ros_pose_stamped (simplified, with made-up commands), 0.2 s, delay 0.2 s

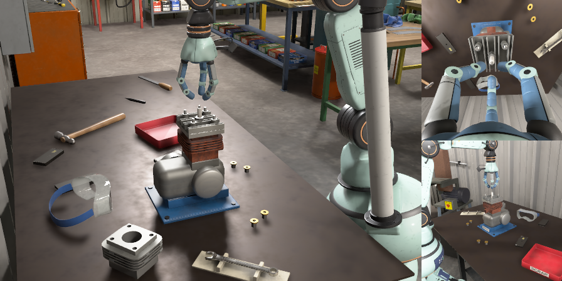R 376 202 311, 1 -1 -100, -14 99 -1, 26, tips 0 -21 147, 18 11 147, -18 11 146. Base. Camera -63 1305 711, 32 -85 -41, -94 -35 0
pose: {position: {x: 0.3762, y: 0.2023, z: 0.3115}, orientation: {x: -0.071, y: 0.997, z: -0.004, w: 0.002}}
gripper: {position: 0.0256}
thumb: {thumb_x: 0.0000, thumb_y: -0.0209, thumb_z: 0.1469}
index: {index_x: 0.0178, index_y: 0.0107, index_z: 0.1468}
middle: {middle_x: -0.0179, middle_y: 0.0106, middle_z: 0.1465}
base: {forward: 0.0000, left: 0.0000, turn_left: 0.000}

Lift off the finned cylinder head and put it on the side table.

pose: {position: {x: 0.3765, y: 0.2045, z: 0.2996}, orientation: {x: -0.104, y: 0.995, z: 0.001, w: 0.002}}
gripper: {position: 0.0261}
thumb: {thumb_x: 0.0000, thumb_y: -0.0204, thumb_z: 0.1463}
index: {index_x: 0.0180, index_y: 0.0110, index_z: 0.1469}
middle: {middle_x: -0.0181, middle_y: 0.0108, middle_z: 0.1466}
base: {forward: -0.0002, left: 0.0000, turn_left: 0.000}
